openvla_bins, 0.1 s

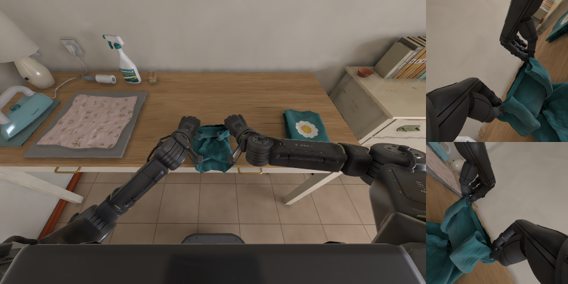R 62 -56 597, -4 0 100, -48 -88 -1, 0, tips 11 32 105, 18 43 106, 2 41 106, -11 38 102, -24 40 91. L -69 -51 592, -3 1 100, -39 92 -2, 0, tips 12 -35 104, 18 -42 105, 4 -43 107, -10 -38 102, -24 -40 92. Base. Head 0 54. Camera 1403, 0 -58 -81

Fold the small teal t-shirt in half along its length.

128 133 128 132 128 127 0 128 128 128 128 128 128 128 128 128 128 128 128 128 128 128 128 133 129 132 128 129 0 128 128 128 128 128 128 128 128 128 128 128 128 128 128 128 128 128 128 128 128
